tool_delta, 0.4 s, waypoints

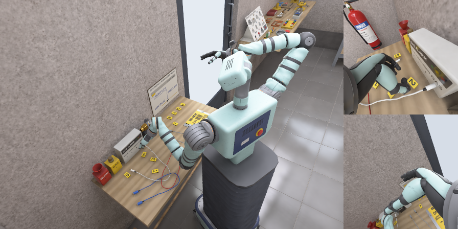R 118 595 1062, -92 23 -32, -29 16 94, 81, tips 13 -10 103, 18 89 104, 3 90 105. L -310 1076 903, -32 90 30, 51 -10 85, 15, tips 14 -20 90, 14 -59 91, 5 -36 62. Base. Camera 1186, -8 67 73, 99 11 0

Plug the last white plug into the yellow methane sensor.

R500499502500500500500 L463387485512500497501t500500500i500500500m500500500 B500500500
